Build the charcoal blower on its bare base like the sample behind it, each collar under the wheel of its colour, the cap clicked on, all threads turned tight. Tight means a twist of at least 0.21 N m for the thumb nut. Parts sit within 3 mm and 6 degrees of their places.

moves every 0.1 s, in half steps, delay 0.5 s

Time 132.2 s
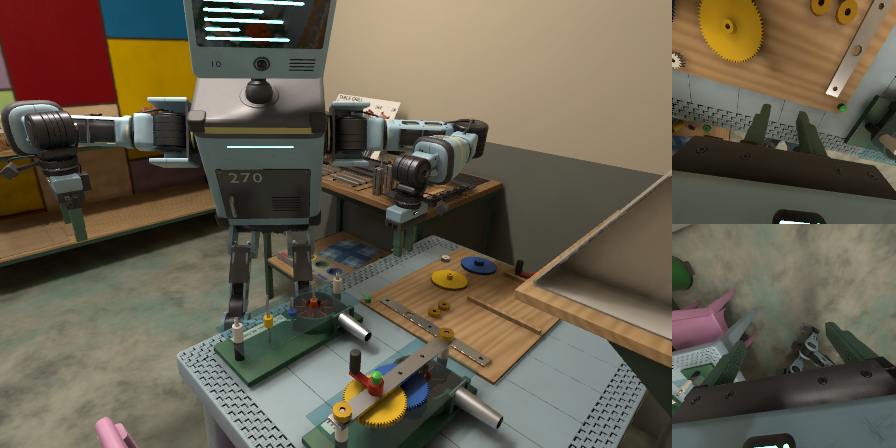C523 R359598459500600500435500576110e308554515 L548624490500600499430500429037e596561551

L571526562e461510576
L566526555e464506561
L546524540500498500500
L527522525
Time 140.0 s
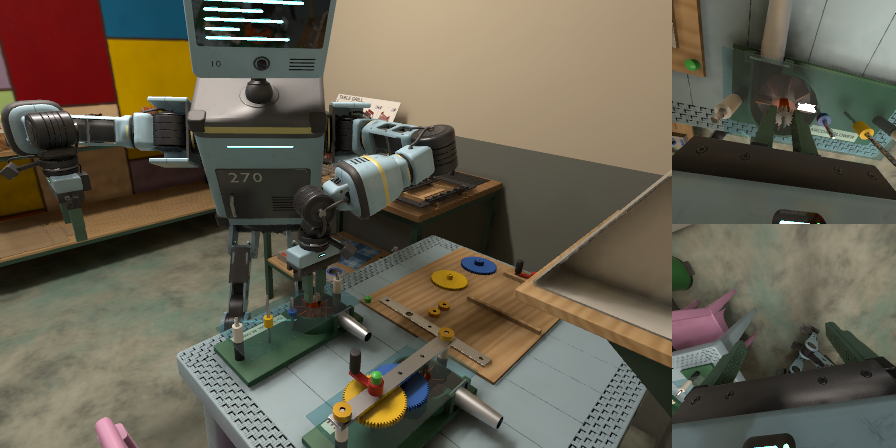C523 R359598459500600500435500576110e308554515 L491630444500600499426500432022e556554480

hold
hold
L500492500
L500478500
L506456504e508474507
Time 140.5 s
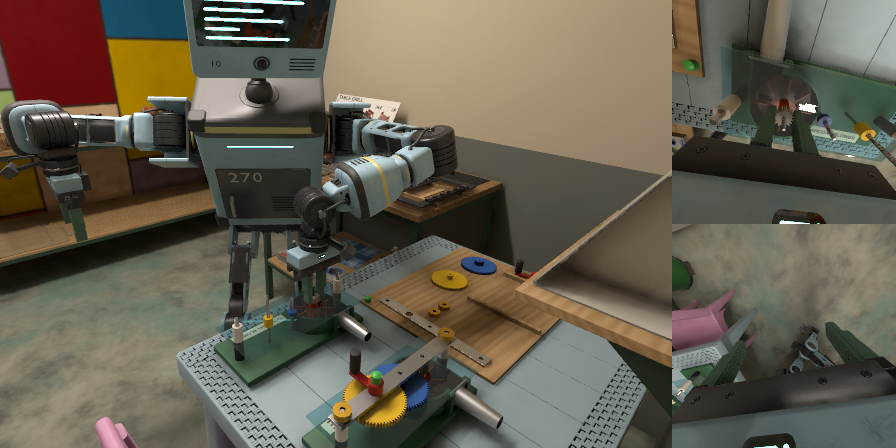C523 R359598459500600500435500576110e308554515 L491630444500600499426500433030e556554480

L519436511e522462518
L542436524500498500500e540466534
L570458540e562478553
L589484553502498499500e579494569
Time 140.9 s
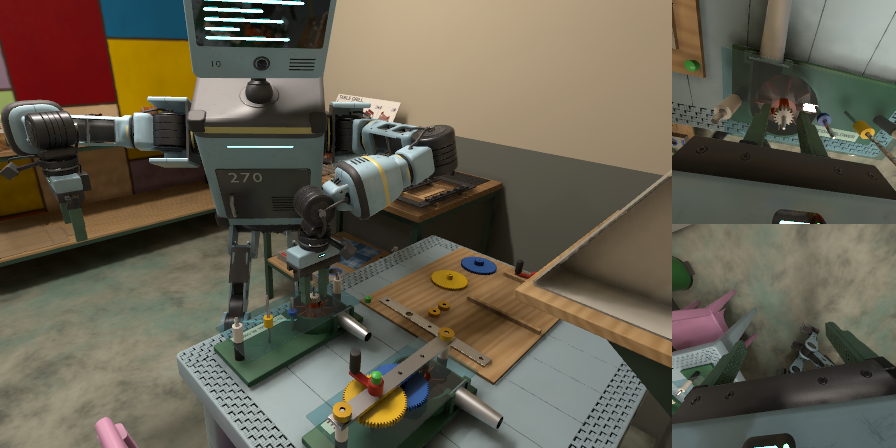C523 R359598459500600500435500576110e308554515 L491629444500600499426500433038e556554480

L593498556502498499500e578504576
L590506555e573512581
L590512555500498500500e568514588
L592516554
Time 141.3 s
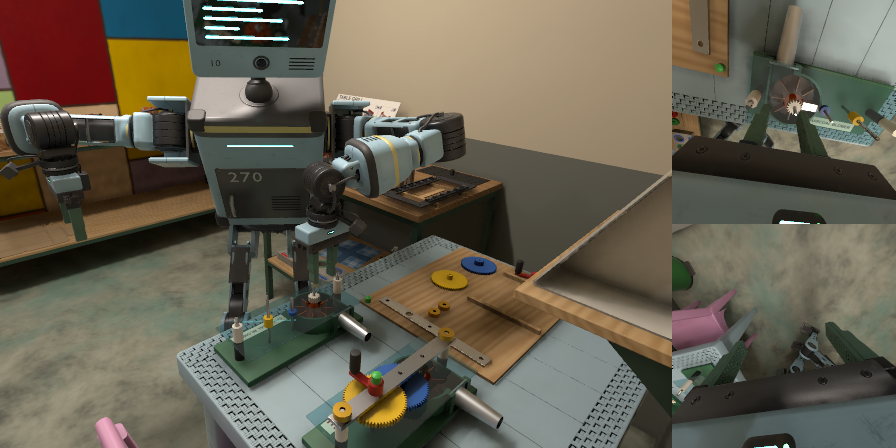C523 R359598459500600500435500576110e308554515 L497616448500600499426499432038e561548485

L592516554502498499500
L592514554502498499500
L590514555502498499500
L590516555500498500500
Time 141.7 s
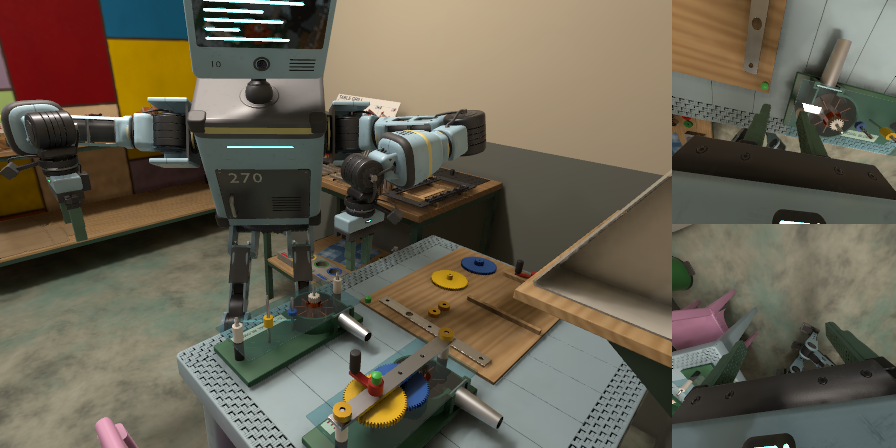C523 R359598459500600500435500576110e308554515 L517616460500600499427500431038e578548501

L592516554500498500500
L592514554
L592514554502498499500
L590516555
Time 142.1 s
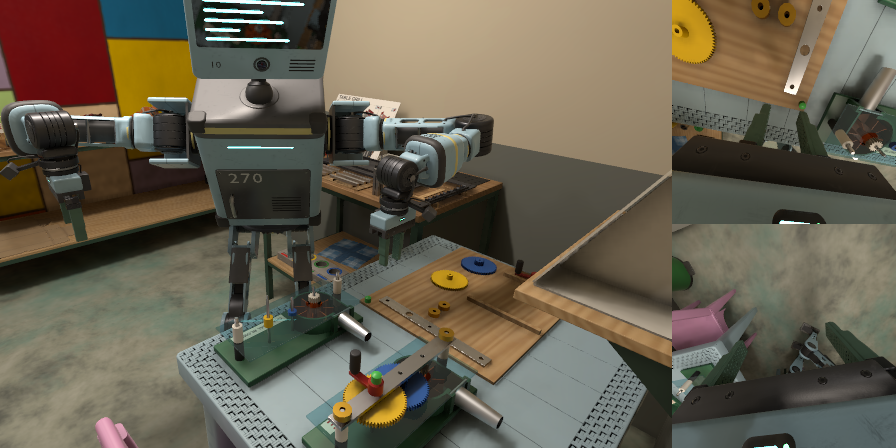C523 R359598459500600500435500576110e308555515 L538620472500600500428500430038e591553523

L592514554499498498500e487530599
L593514556499496498500e483528590
L591516552e480524580
L592518554e478522570
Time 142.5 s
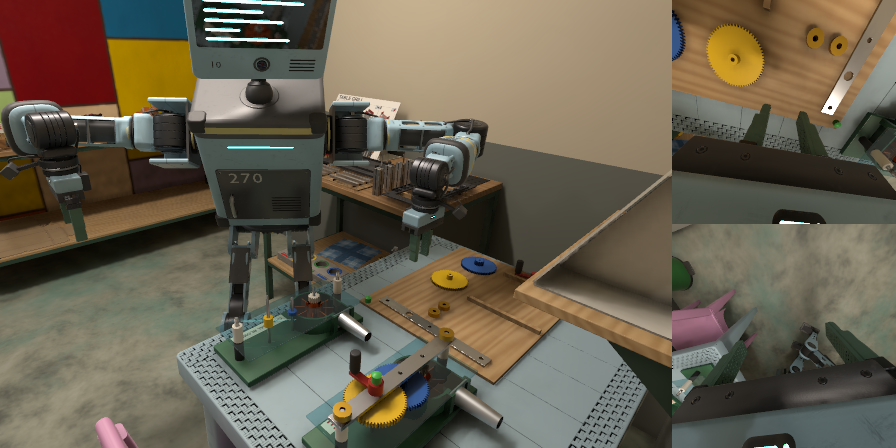C523 R359598459500600500435500576110e308555515 L558623484500600500429499429038e596561548

L591516552500498500500e478516561
L589518553e479512550
L584520551501498497500e481512540
L571520542
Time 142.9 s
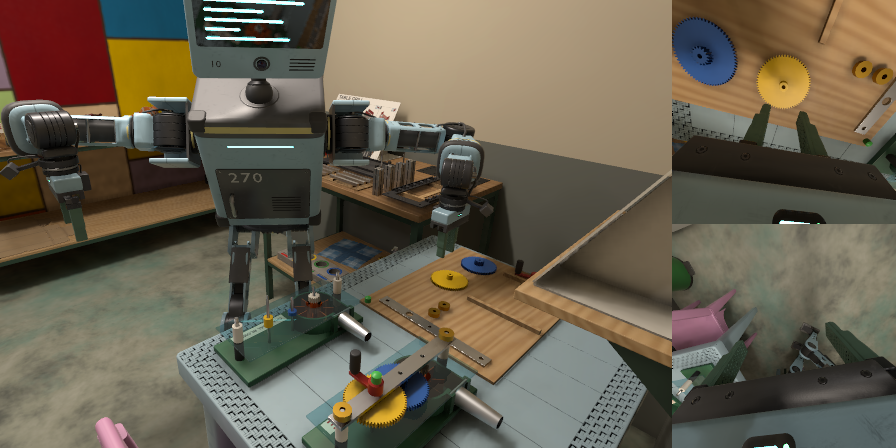C523 R359598459500600500435500576110e308554515 L578626496500600500431500428038e594567569

L546520527500498500500
L525516515
L509508505
hold
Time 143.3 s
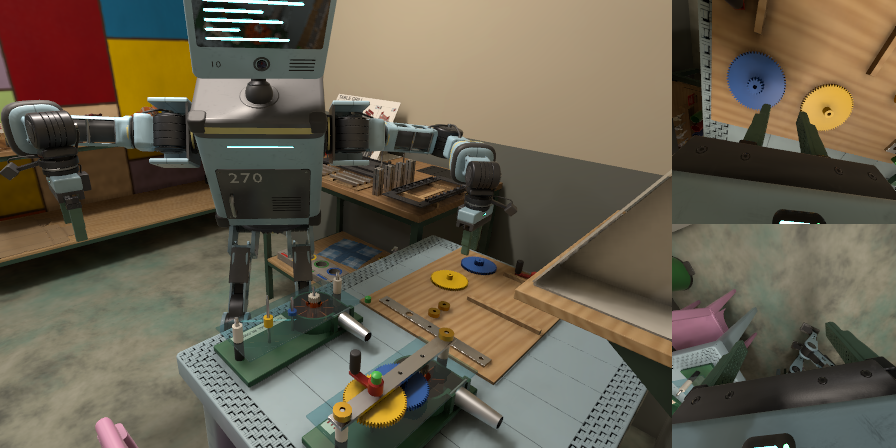C523 R359598459500600500435500576110e308554515 L597630508500600500432500427038e589571583

hold
hold
hold
L500510500
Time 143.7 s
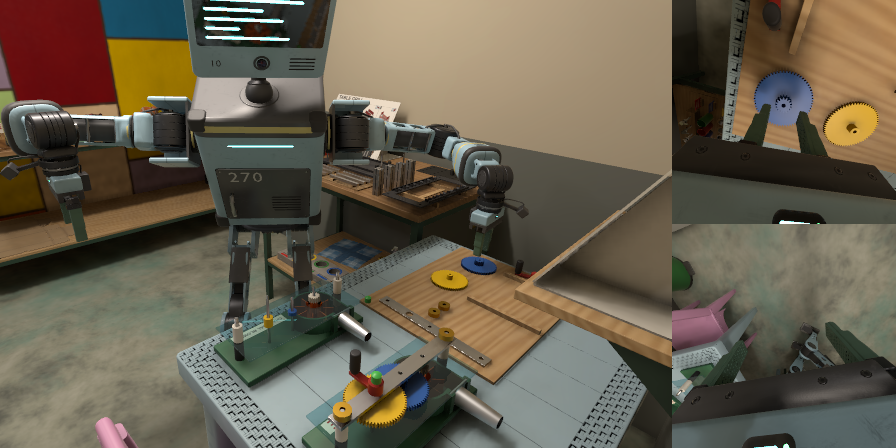C523 R359598459500600500435500576110e308554515 L606634513500600500432500426038e587571587

L499522498499500498500
L499532498
L500536500
L501526502e501504497
L500516500e499510498
Le499508498
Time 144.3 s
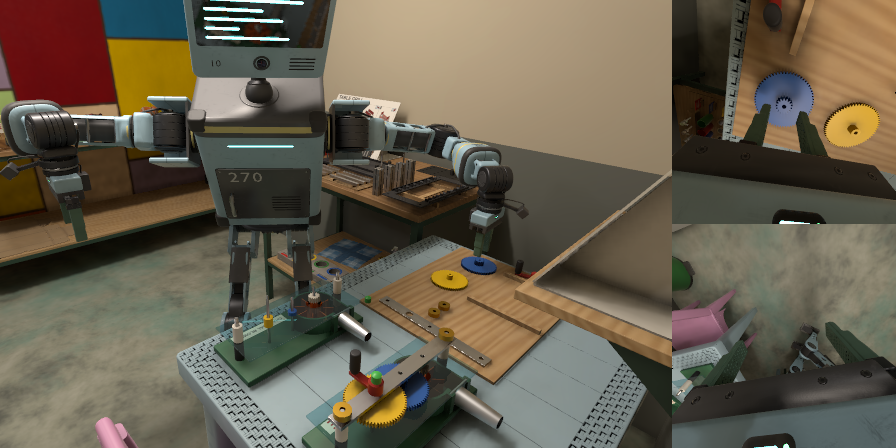C523 R359598459500600500435500576110e308554515 L606635513500600500432500426038e587571587

L500502500
hold
hold
L500500500500500500477
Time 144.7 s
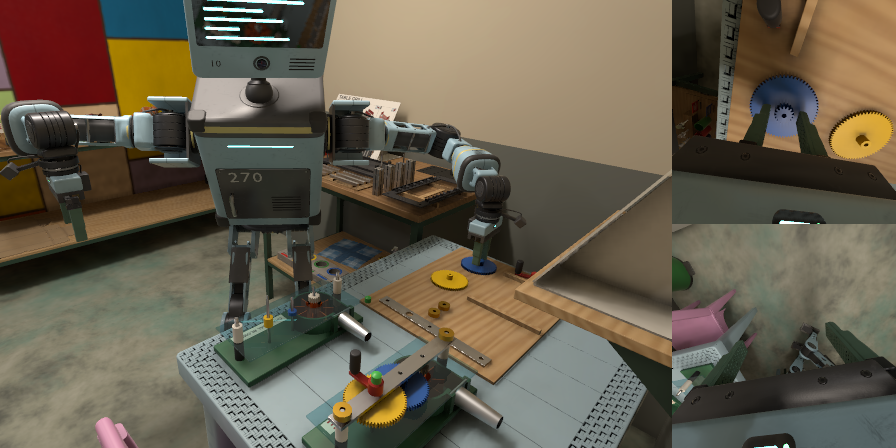C523 R359598459500600500435500576110e308554515 L606642513501600500432500426038e588571586

hold
hold
hold
hold
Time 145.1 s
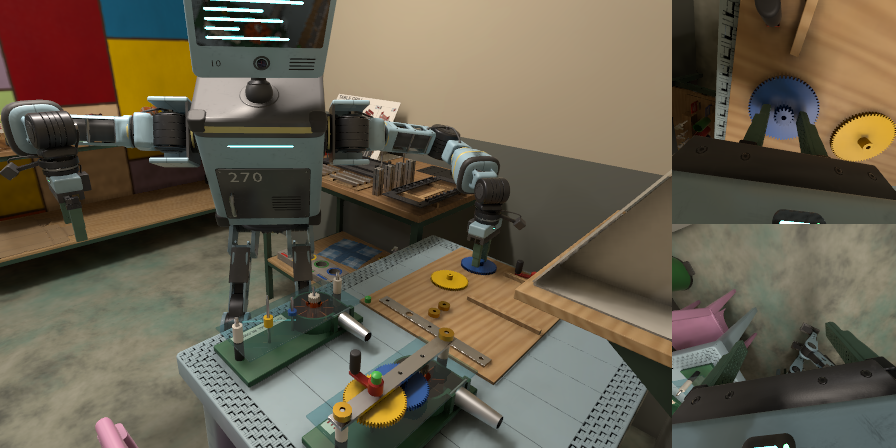C523 R359598459500600500435500576110e308554515 L606643513501600499432500426038e587572586

hold
L497486499500500500490
L491468495
L472452482
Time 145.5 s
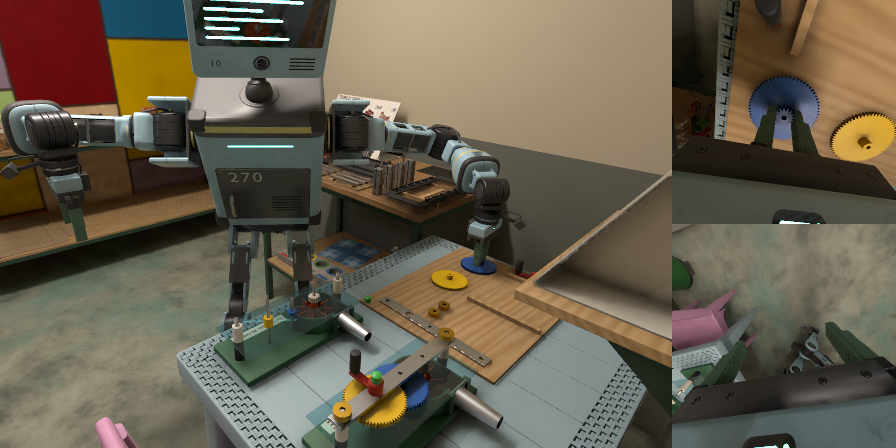C523 R359598459500600500435500576110e308554515 L606643513501600499432500426022e587572586

L447446467
L428450454500502500500e514494469
L415460447e519494456
L412468444501502502500e523488445
L412476444501502502500e523484432
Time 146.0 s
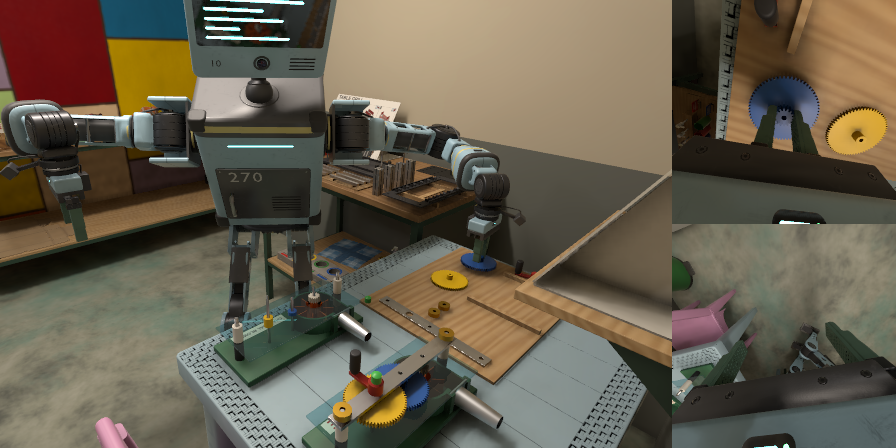C523 R359598459500600500435500576110e308554515 L605638512501600499432500426022e587572587

L409480443e522480425
L407482444500502500500
L409482443
L411482442500502500500
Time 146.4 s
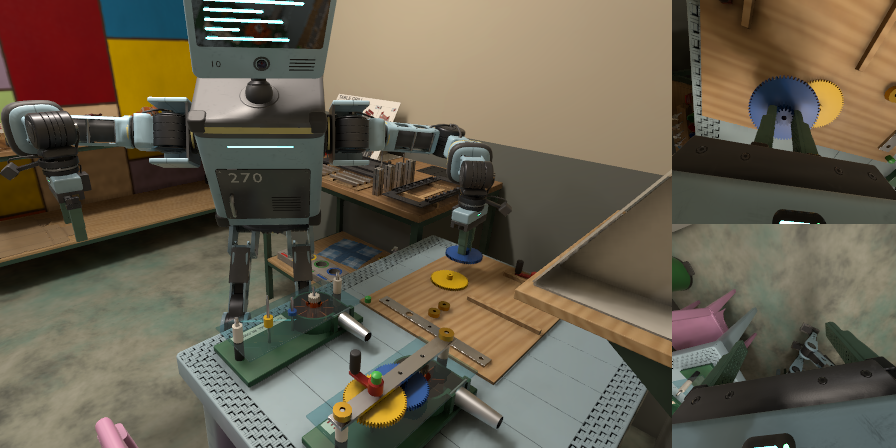C523 R359598459500600500435500576110e308554515 L588628502501600499432500427022e590570581

L409482443
L409482443499502503500
Re501500502 L407482442499502503500e483462389
L409482443500502500500e476462388
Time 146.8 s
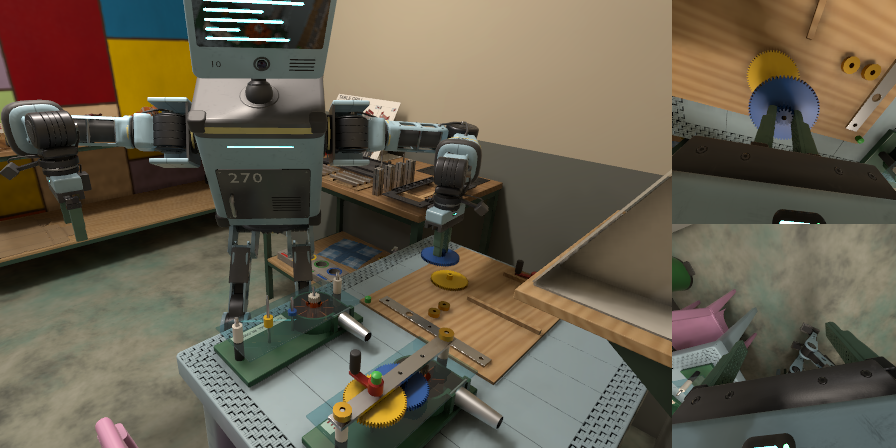C523 R359598459500600500435500576110e308554515 L569624490501600500431501428022e595565564

L408480441e464462386
L409482443500502500500e456468392
L409480443498504501500e448472399
L409482443e442474406
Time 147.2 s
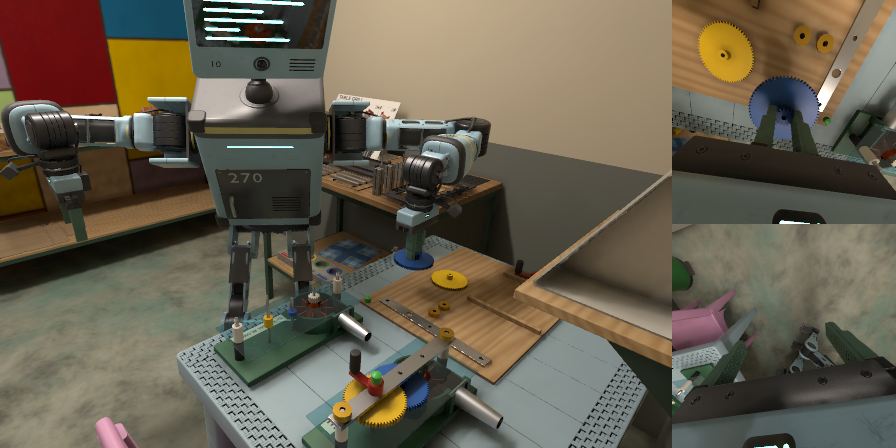C523 R359598459500600500435500576110e308554515 L549620477501600500430500429022e596558541

L411482442e437474413
L411480442
L409482443500502500500
L407484444
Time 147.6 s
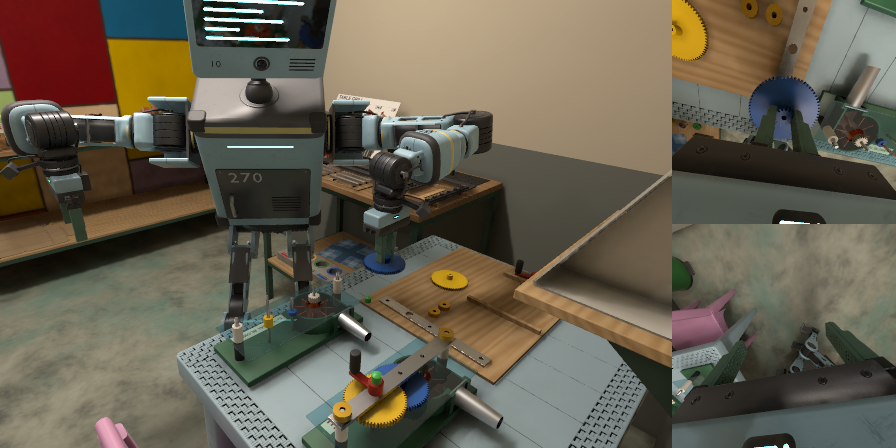C523 R359598459500600500435500576110e308554515 L529616465501600500429501430022e588550516

L408488441498502501500e416490433
L409496443498502501500e412494440
L415510447498502501500e415506447
L425524453e424516456
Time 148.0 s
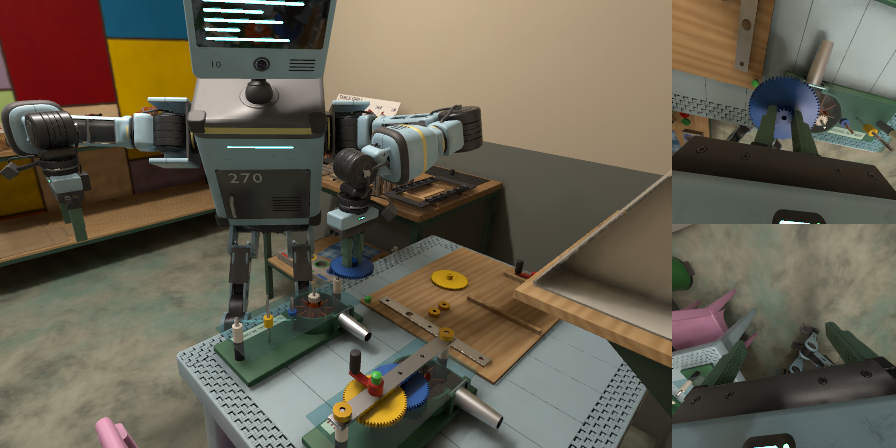C523 R359598459500600500435500576110e308554515 L509612452501600500428500431022e574545497

L452532469500502500500
L478532486
L496522495
hold
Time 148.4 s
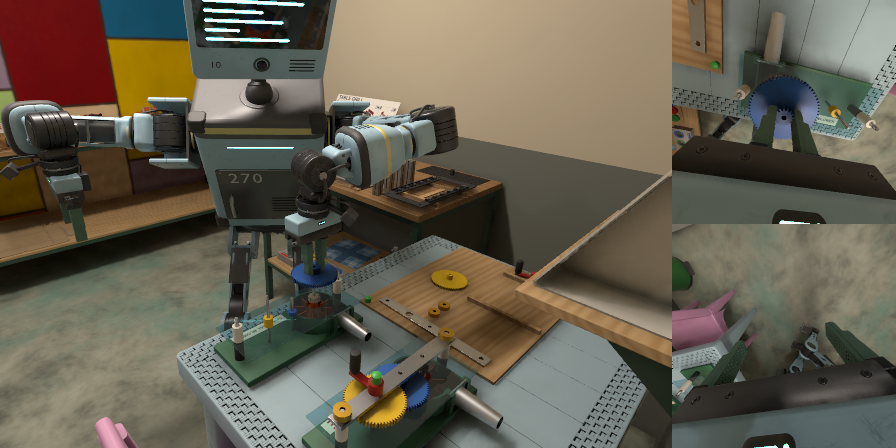C523 R359598459500600500435500576110e308554515 L489610440501600500427500432022e555543482

hold
hold
hold
L501502502498500501500
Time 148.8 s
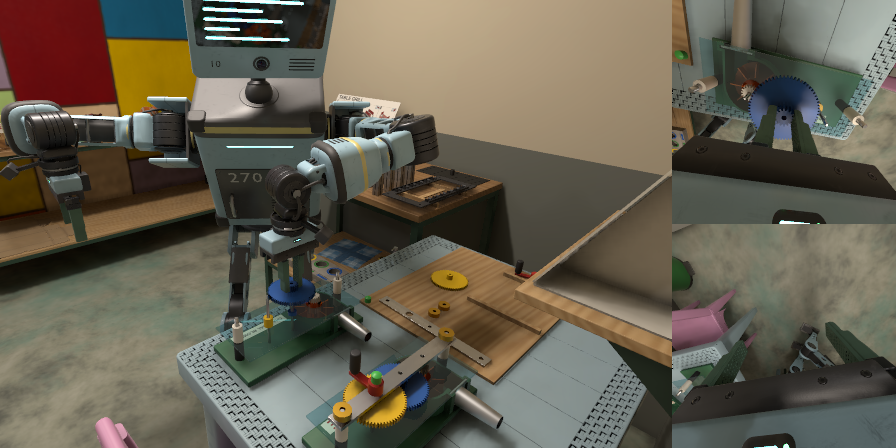C523 R359598459500600500435500576110e308554515 L480617434501600500426501433022e543547475

L501506502
L501508502
L500508500
L500508500
L500510500
L500510500
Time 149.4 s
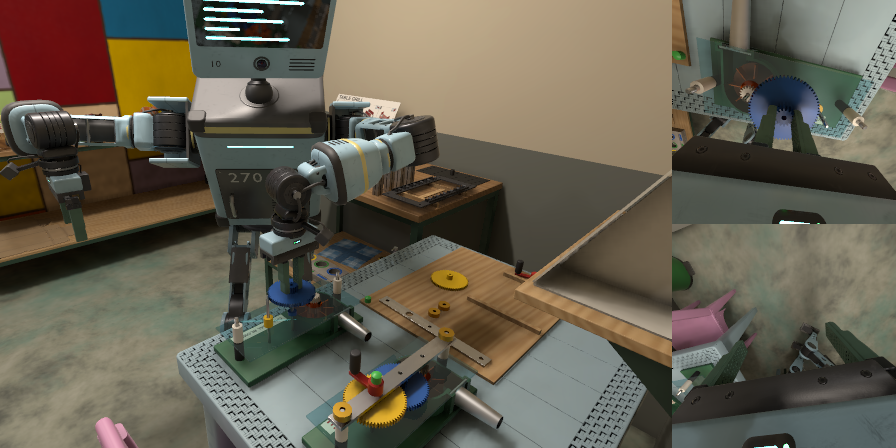C523 R359598459500600500435500576110e308554515 L480617434501600499426500433022e544548475

L500508500
hold
hold
hold
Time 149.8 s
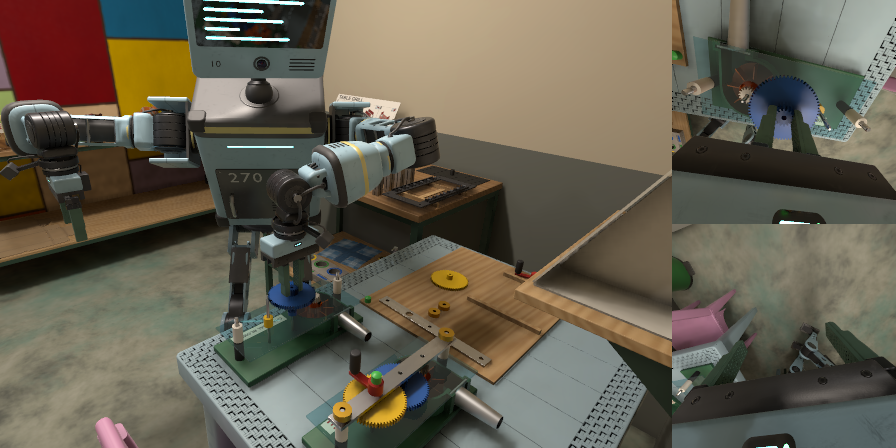C523 R359598459500600500435500576110e308554515 L480619435501600499426500433022e544549475

L500512500
L500526500
L500530500
L500524500
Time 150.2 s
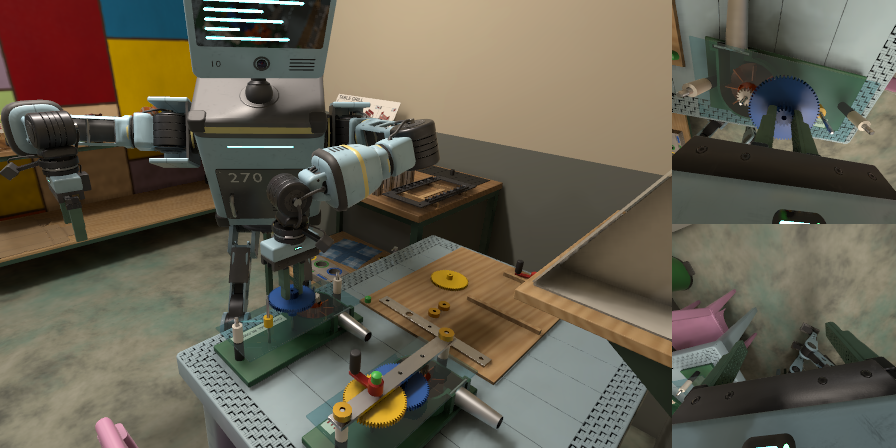C523 R359598459500600500435500576110e308554515 L480620435501600499426500433022e544550475

L500516500
L500508500e497498499
L500504500
hold
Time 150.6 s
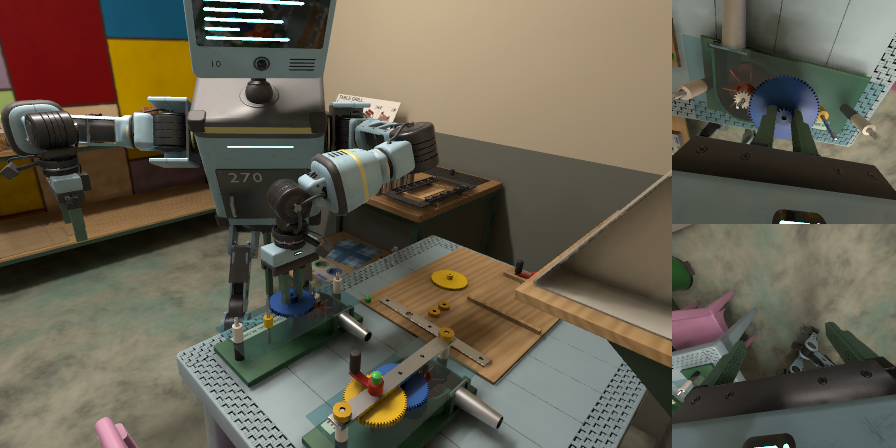C523 R359598459500600500435500576110e308554515 L480624435501600499426500433022e543551474

hold
hold
L500500500501500502510
hold
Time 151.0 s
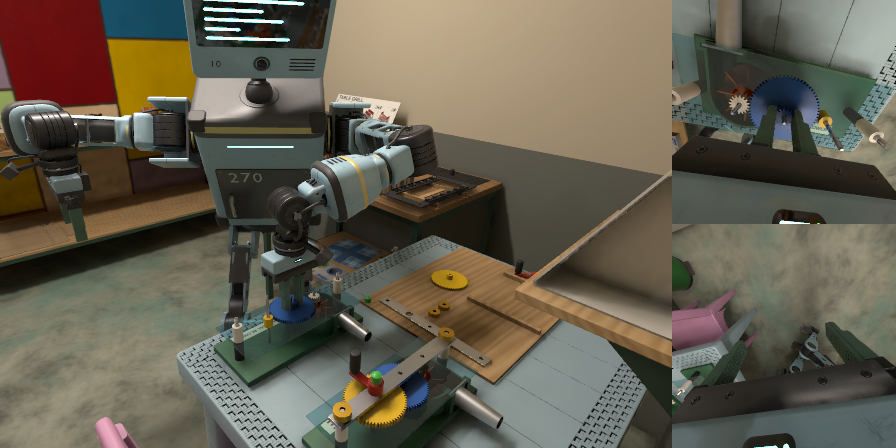C523 R359598459500600500435500576110e308554515 L480627434501600499426500433022e543553474

L500498500
hold
L500492500
L500480500
L513464509
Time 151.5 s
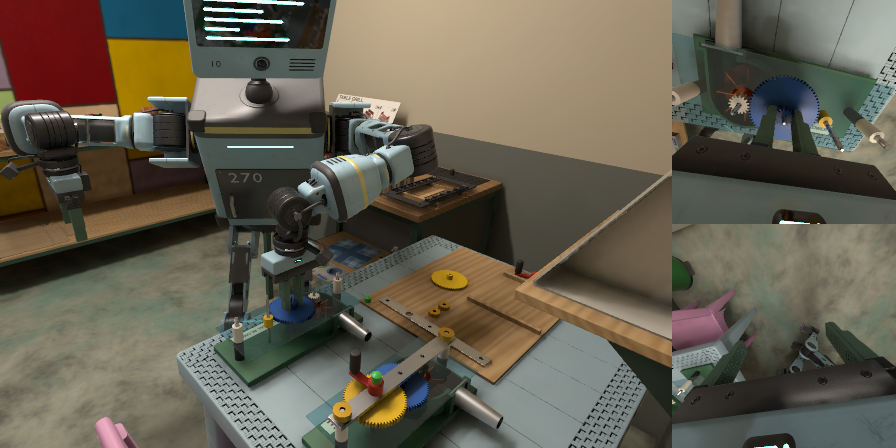C523 R359598459500600500435500576110e308554515 L480627434500600499426499433022e543553474

L537450522500498500500
L564456536e564470538
L584478547500498500500e581476550
L591496552
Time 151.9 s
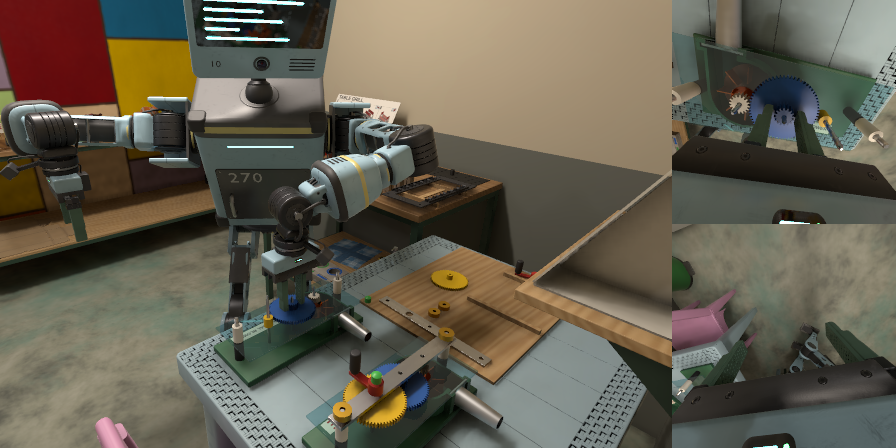C523 R359598459500600500435500576110e308554515 L480627434500600499426499433032e543553474

L594506553502498499500
L594512555502496499500
L592514554
L592516554500498500500e571510581
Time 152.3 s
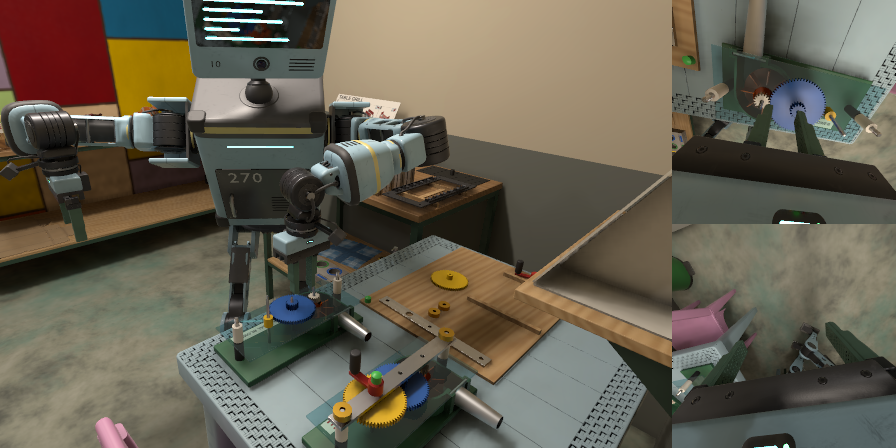C523 R359598459500600500435500576110e308554515 L487618439500600499427499432032e552548479

L594518553e565510587
L593516552502498499500
L592516554502496499500
L594516553
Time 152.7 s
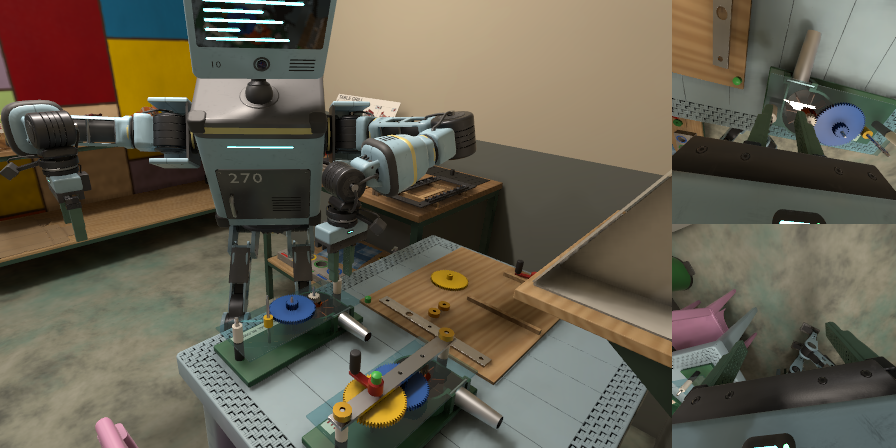C523 R359598459500600500435500576110e308554515 L508618450500600499428499431032e571548493

L592516554500498500500
L592518554
L591518552500498500500
L594516553
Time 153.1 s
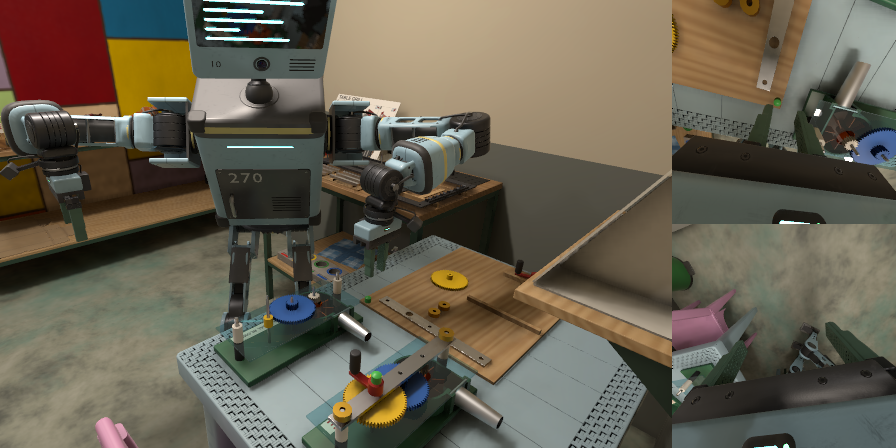C523 R359598459500600500435500576110e308554515 L528622462500600499429499430032e585551511

L594518553501496497500
L589520553
L585522549500498500500e491524584
L571522539500498500500e490524564
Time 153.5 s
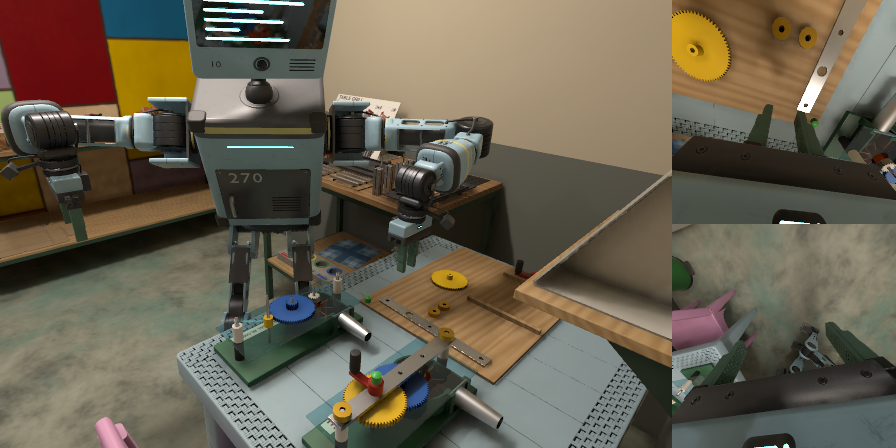C523 R359598459500600500435500576110e308554515 L548625474499600499430499428032e594558535

L548522526e494512538
L525516515e496504515
L509508505
hold
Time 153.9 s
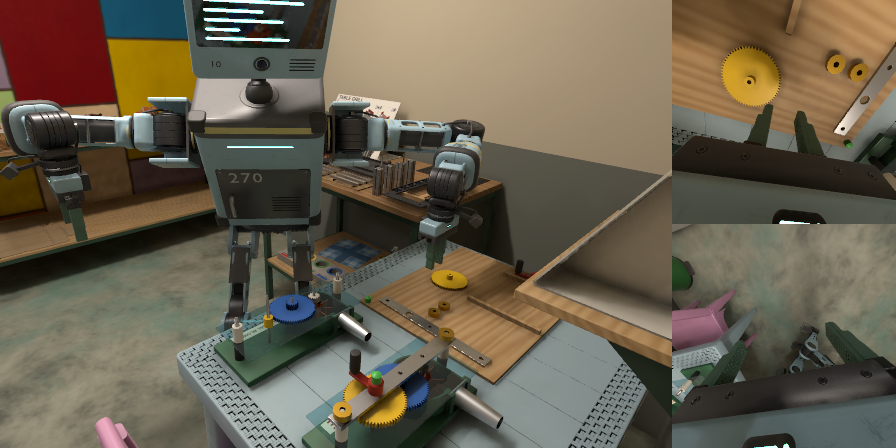C523 R359598459500600500435500576110e308554515 L566629484500600499432499427032e596563557

hold
hold
hold
L499510498
